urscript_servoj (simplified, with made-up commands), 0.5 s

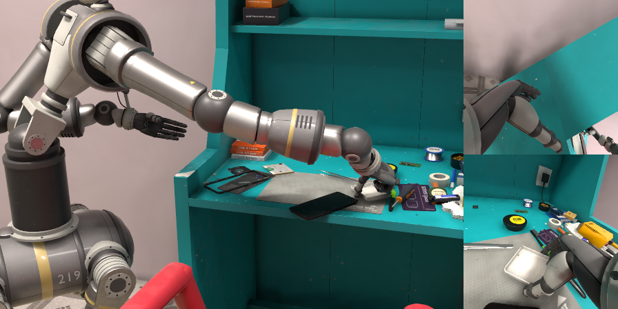R joints 83 63 -44 37 115 -59 -33, 702 -597 765, 5 41 -91, 99 -12 0, 41, tips 13 1 105, 13 74 106, 5 36 62, -8 34 55, -18 33 50. L joints -17 4 -29 144 18 -23 73, 411 -43 828, 37 -93 4, -85 -32 43, 81, tips 13 10 103, 18 -89 104, 3 -89 105, -11 -90 102, -24 -88 86. Torso joints 112. Camera -230 -1834 1407, 39 86 -34, 90 -43 -3
right: servoj([1.4443, 1.1054, -0.7747, 0.6416, 2.0096, -1.0223, -0.5742])
right: rq_move(125)
right: set_thumb([0.013, 0.001, 0.105])
right: set_index([0.013, 0.074, 0.106])
right: set_middle([0.005, 0.036, 0.062])
right: set_ring([-0.008, 0.034, 0.055])
right: set_little([-0.018, 0.033, 0.050])
left: servoj([-0.2919, 0.0660, -0.5121, 2.5121, 0.3139, -0.3975, 1.2676])
left: rq_move(0)
left: set_thumb([0.013, 0.010, 0.103])
left: set_index([0.018, -0.089, 0.104])
left: set_middle([0.003, -0.089, 0.105])
left: set_ring([-0.011, -0.090, 0.102])
left: set_little([-0.024, -0.088, 0.086])
set_torso([0.112])

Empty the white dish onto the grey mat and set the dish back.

right: rq_move(182)
right: set_thumb([0.014, 0.015, 0.105])
right: set_index([0.013, 0.061, 0.105])
right: set_middle([0.005, 0.036, 0.059])
right: set_ring([-0.008, 0.034, 0.052])
right: set_little([-0.017, 0.033, 0.048])
